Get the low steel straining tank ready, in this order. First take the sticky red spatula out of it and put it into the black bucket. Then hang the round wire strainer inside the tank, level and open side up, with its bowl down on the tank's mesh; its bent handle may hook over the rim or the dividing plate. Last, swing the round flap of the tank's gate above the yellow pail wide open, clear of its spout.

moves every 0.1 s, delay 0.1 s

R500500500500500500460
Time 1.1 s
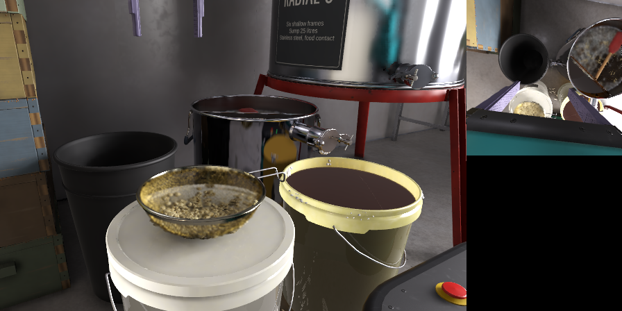C520 R463502449500600500587500549128e482437433

R508503506501501501460
R520507515504502502460
R532512524506504503500
R540516530507505504460
R545517534508506504460
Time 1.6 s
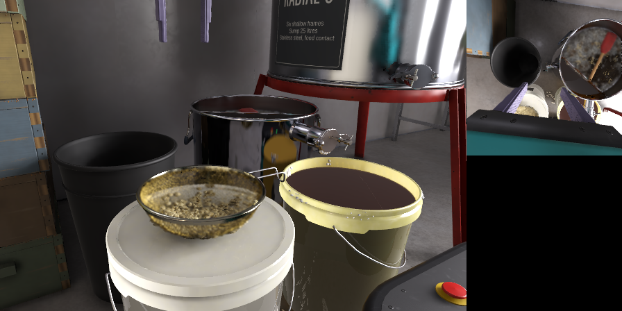C520 R471505454497600505589500546088e491440434

R547517535509506504460
R547518535510506504460
R547519535510506504479
R546519536509506504500
R545520536509506503500
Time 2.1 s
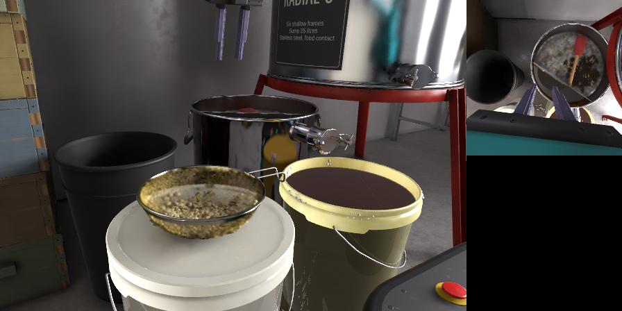C520 R499516473491597523593500536042e518450438

R543524536509505502500
R541527535509505502500
R535532533507505502500
R527537531506504502500
R517537525504502501500
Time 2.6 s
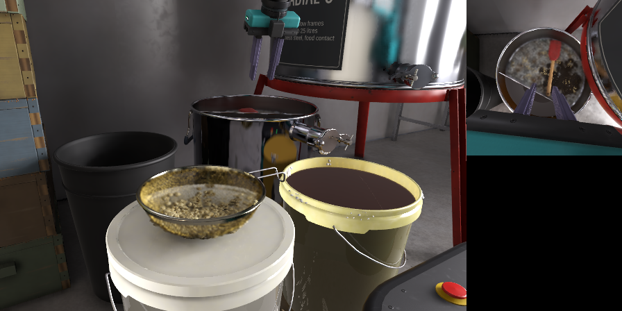C520 R520530491489592538596500527042e539465443

R508531517503501500500
R502520508
R500509503
hold
hold
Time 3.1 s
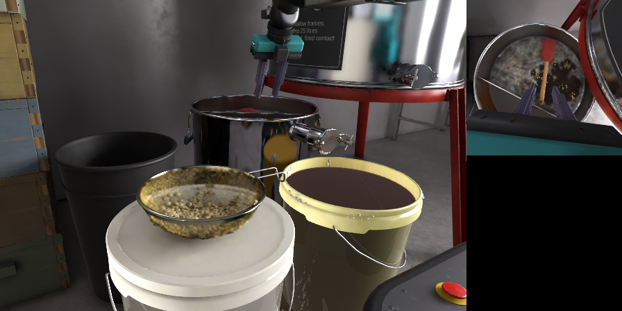C520 R523542498490591541597500525042e543477447

R500502500
R499511502
R499520504
R499526504
R499527505
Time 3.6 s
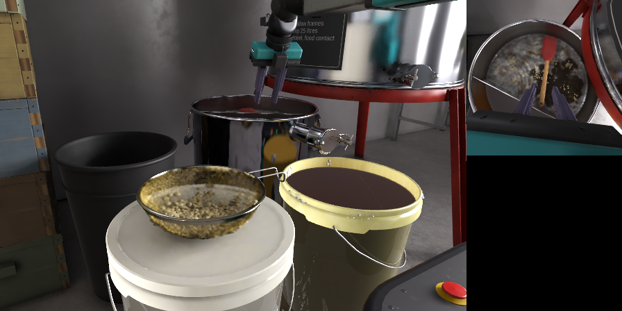C520 R523548499490591541597500525042e543481448

R499527505
R498526505
R499523504
R499517503
R500509501
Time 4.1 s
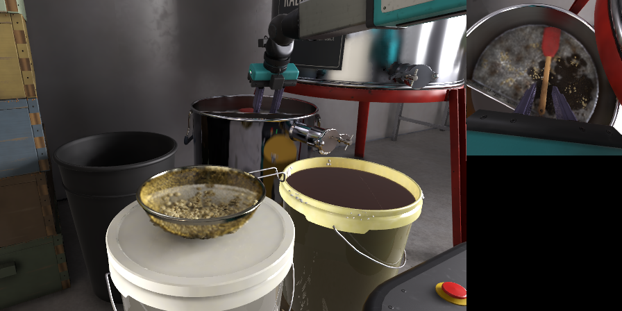C520 R523561501490591541597500525042e542493451

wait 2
R500500500500500500460
R500500500500500500460
R500500500500500500460
R500500501500500500462
hold
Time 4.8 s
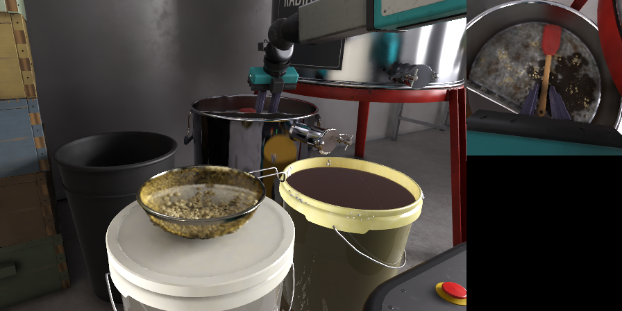C520 R522563501490591541597500525017e542495451

hold
hold
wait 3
R500483500
R499466499
R498454498499501500500
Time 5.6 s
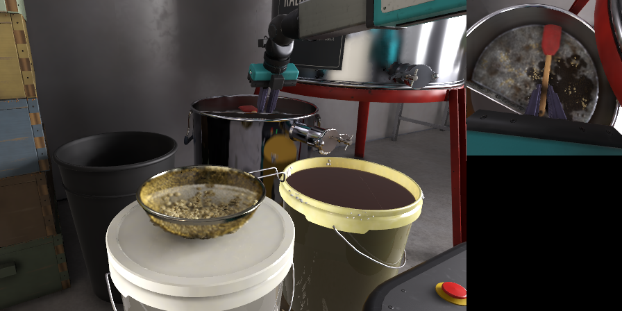C520 R522558502490591541597500525017e542493451

R494450496498502500500
R484449488495505499500
R472452478492509499500
R462459471490512499500
R457466467488514499500
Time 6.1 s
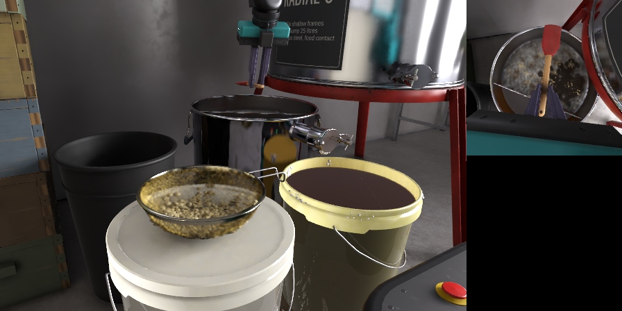C520 R514533495494594533599501515017e534469451

R453471464486514500500
R451474463485515501500
R450477462485515502500
R449479462486515503500
R447481461486515504500
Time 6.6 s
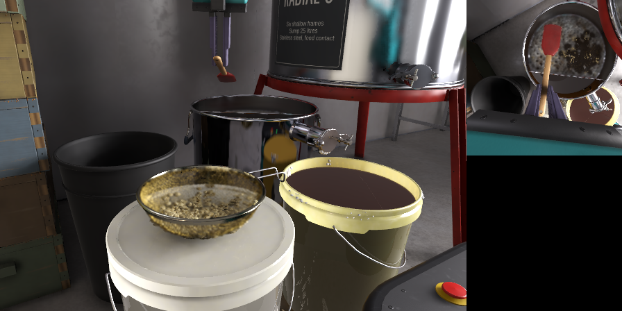C520 R488518476499600509599502487017e507452451

R446483461485516505500
R445486462486516506500
R444489462486517507500
R444494461486517508500
R443499462487517509500
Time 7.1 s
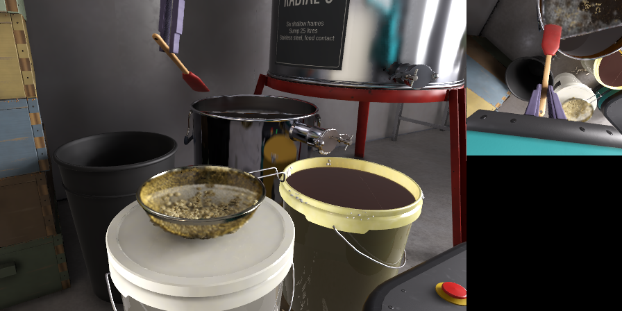C520 R458511456488598485590505457017e486445450

R443508464489517510500
R444517467490517510500
R448530474493516510500
R453540481496515509500
R463551489498513508500
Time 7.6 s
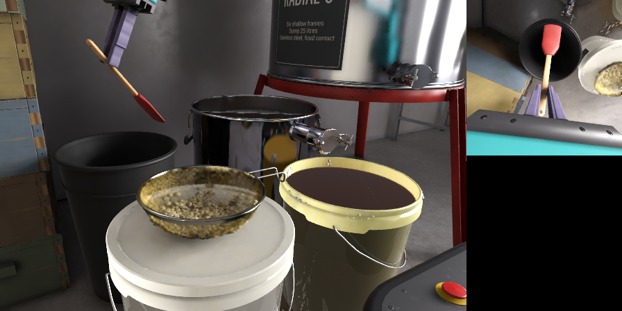C520 R428519440465591475572509432017e473455442

R473558495500510506500
R483563499501507504500
R488565500502505502500
R493565501502504501500
R495564501
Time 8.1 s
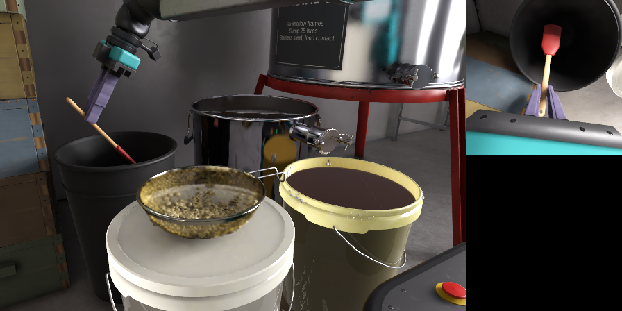C520 R416551438455587481561514422017e468484436

R498561501
R499554500500501500500
R500540500
R500525501
R501512501501500500500
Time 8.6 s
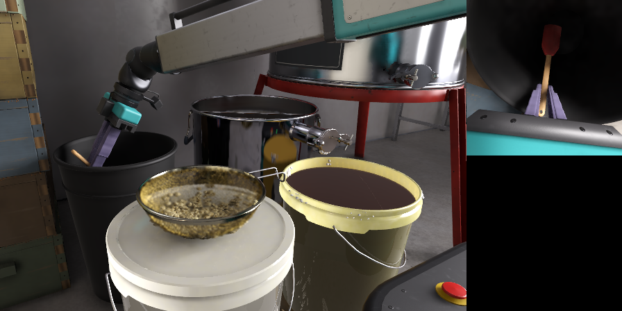C520 R415579438454587482559515421017e467511436

hold
hold
R500499500
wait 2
R500513500
R500526500
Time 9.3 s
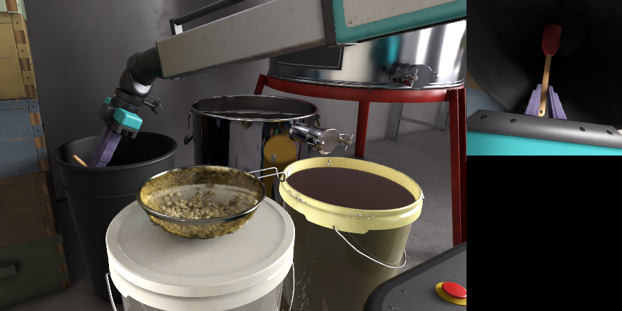C520 R415581438454587483559515421017e467514435

R500534500
R500535500
R500535500
R500535500
R500535500
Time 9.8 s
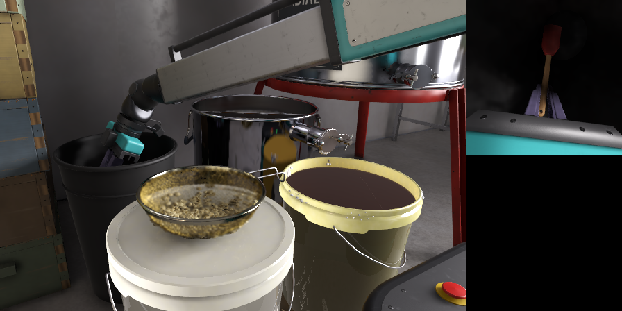C520 R415597438454587483559515421017e466529436

R500535500
R500528500
R501520500
R501510500
R501504500
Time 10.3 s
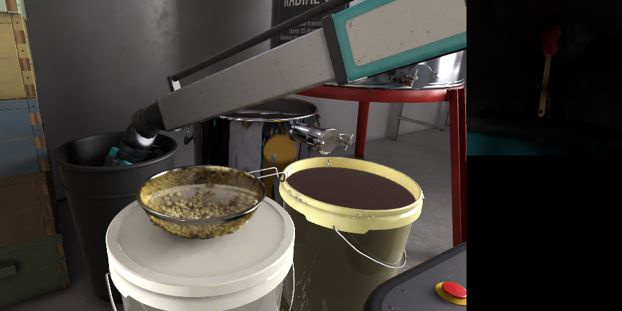C520 R415613438454587483559515421017e466543436

hold
hold
R500500500500500500519
hold
hold
hold
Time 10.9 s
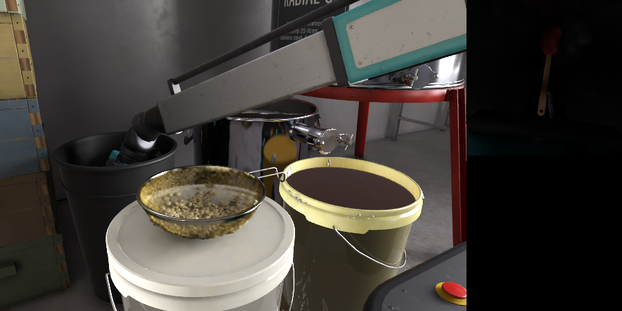C520 R415614438454587483559515421031e466544436

hold
hold
hold
hold
R500482500500500500504
R500464500
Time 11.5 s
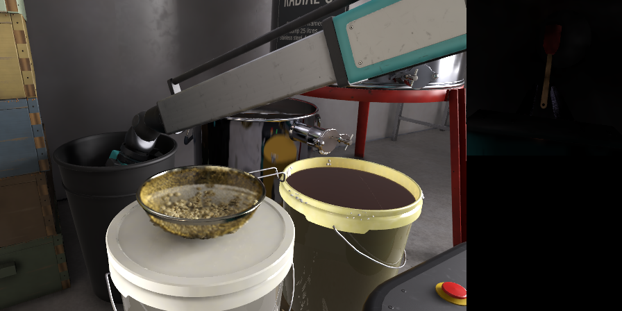C520 R415614438454587483559515421036e466544436

R500451500
R500446500500499500500
R504440499500497499500
R509437497501494499500
R516438494502489499500
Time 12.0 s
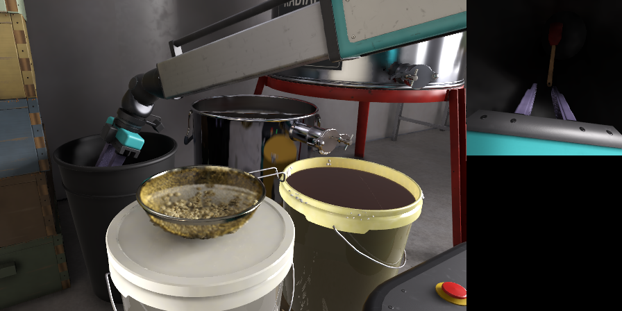C520 R416589438455587482560515422040e467521436

R524441491503483498500
R535447488505476497500
R543454485507470497500
R549462483508467498500
R551468483508465499500
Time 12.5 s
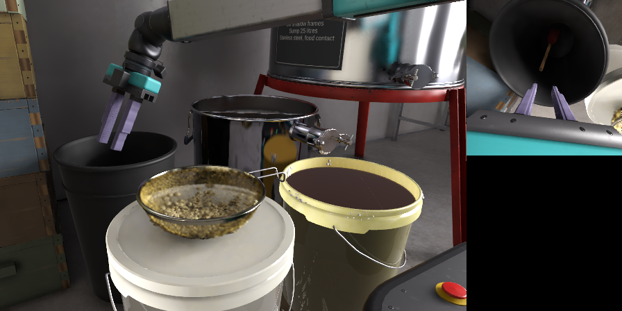C520 R431559432466591476584518449040e474492434

R552475483508464500500
R552481483508464501500
R551484483508464502500
R551487484507464503500
R550490484507464504500
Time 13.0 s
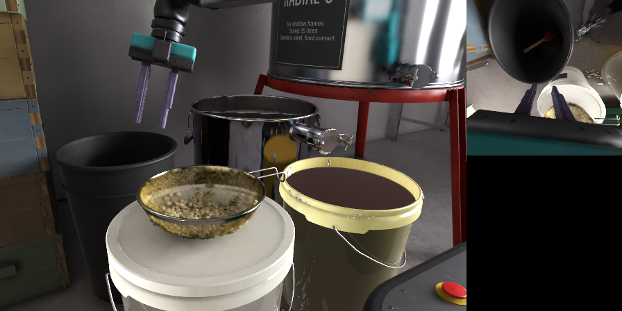C520 R458546422482595474597522514040e490478425

R549493483506464505500
R549496482505464506500
R548499481504465506500
R546507479504465507500
R542515479503468507500
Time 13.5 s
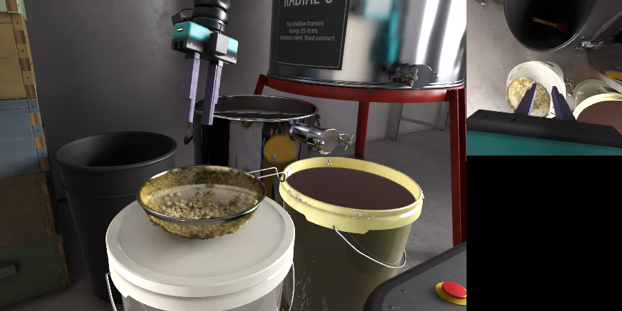C520 R484542412489596475565526571040e511474413

R528523482501478505500
R512525487500488502500
R503517493
R500506498
R500501500
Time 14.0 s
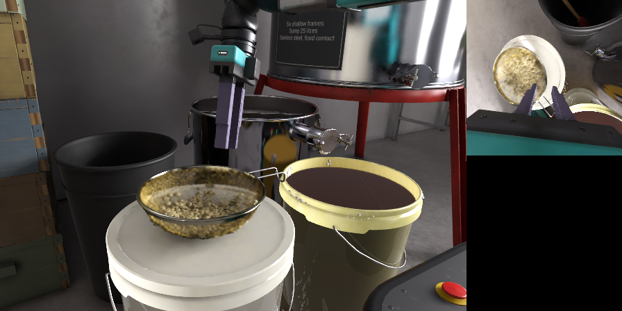C520 R496552404490596474534528590040e522482406

hold
hold
R500510497
R499521495
R499526493
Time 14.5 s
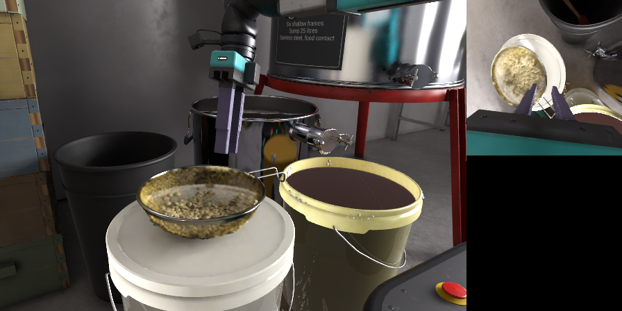C520 R496556403490596474535528590040e522484405

R499526493
R499523494
R499518496500501500500
R499510498
R500503499
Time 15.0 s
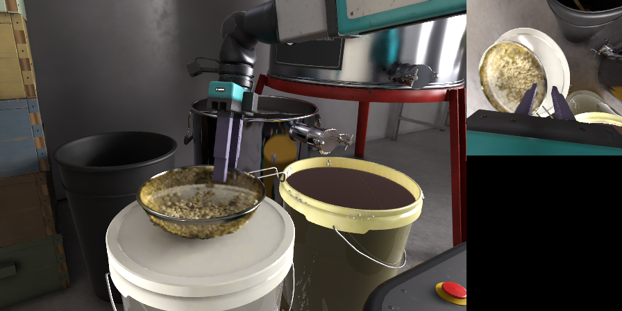C520 R496567400490596474535528589040e521495403

hold
hold
R500499500500500500460
hold
R500500500
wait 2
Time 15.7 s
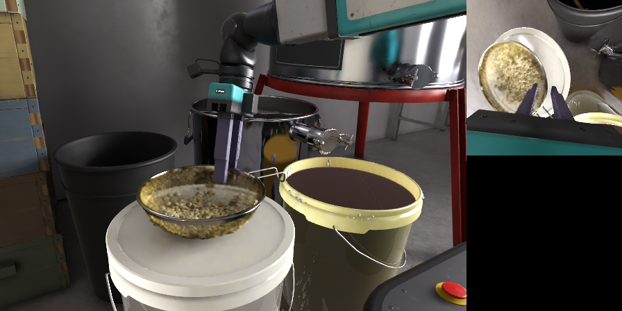C520 R496568400490596474536528589025e521495402

hold
hold
hold
R500485501
R500469502
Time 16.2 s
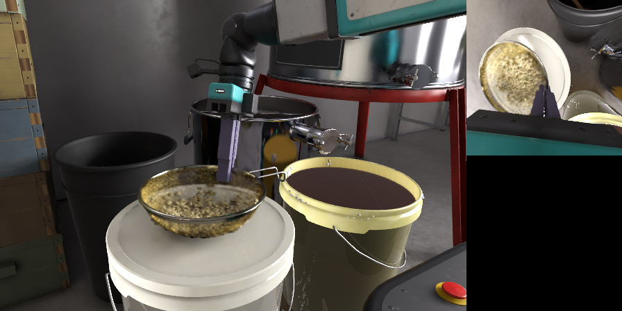C520 R496567400490596474536528589003e521495403

R501456506500503500500
R503452513499508500500
R505455524499514501500
R507463534500519501500
R508472539500521500500
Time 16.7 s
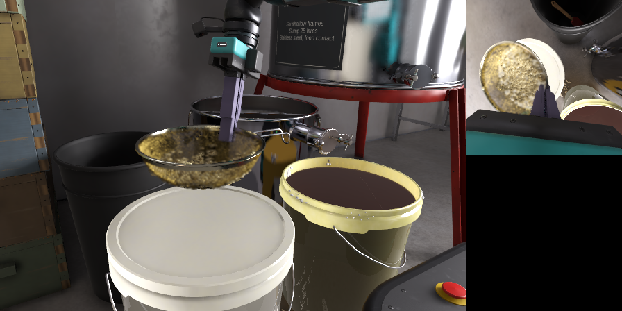C520 R497547406487596476545527585003e525478406

R508479540499522500500
R508484540499522500500
R509486540500522500500
R509489540500522500500
R509490541500522500500
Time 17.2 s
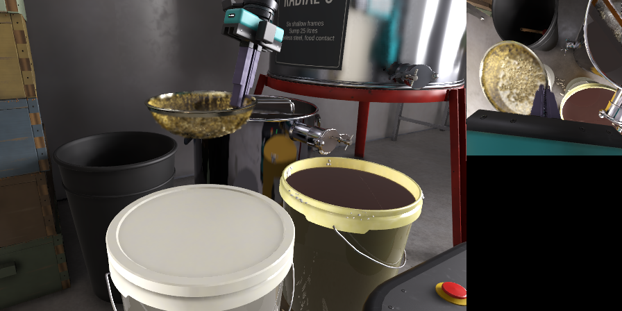C520 R502535427479596483575527560003e533468420

R508491541500522500500
R509493540500522500500
R509494540501522501500
R509495541501521501500
R510495541500521500500
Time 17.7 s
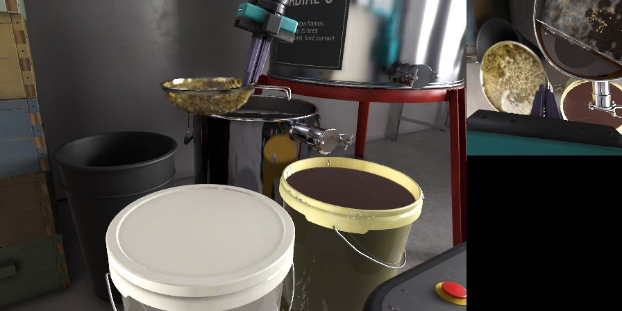C520 R508531448474596493593527524003e540465433

R510496541500522500500
R510496540500522501500
R510497541500522501500
R510497541500522500500
R510498541501522500500
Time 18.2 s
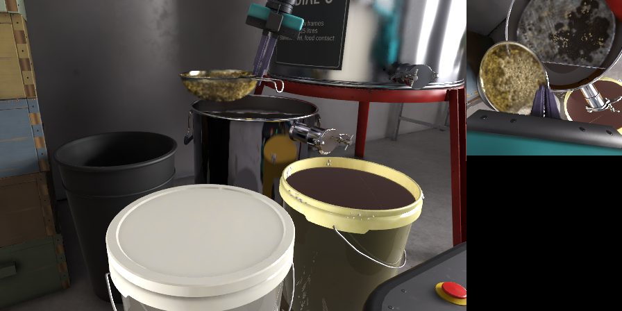C520 R514530470473596504595527485003e545463446

R510499540501522501500
R510500540501522501500
R511502541500521500500
R510505539500520500500
R508511531501517501500
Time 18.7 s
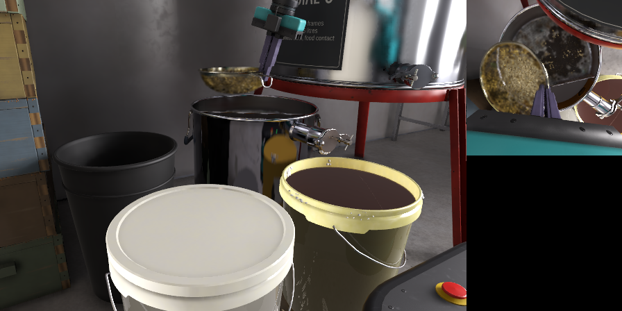C520 R520530492477596514581527448003e547463459

R506515521501512501500
R503511511501506500500
R501504504
hold
hold
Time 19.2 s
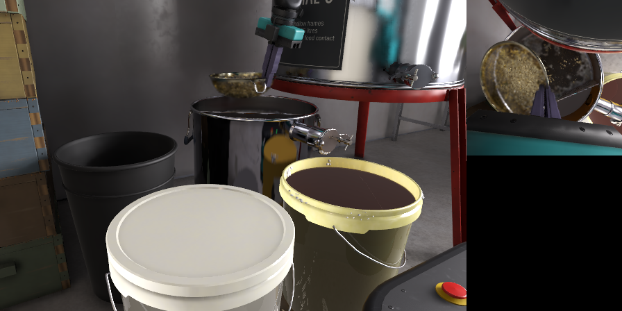C520 R523535502481596519570527434003e547468466

R500509500
R500519501
R500524501
R500524501
R500524502501500501500
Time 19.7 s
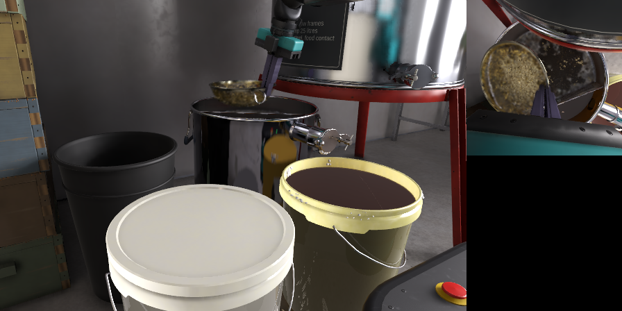C520 R523543502481596519570527434003e547474466

R500524502
R500519501
R500514501
R500507501
hold
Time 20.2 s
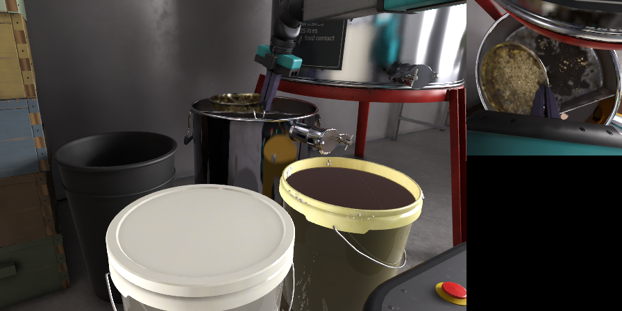C520 R523554503480596519570527434003e547484467

hold
hold
R500500500500500500525
hold
hold
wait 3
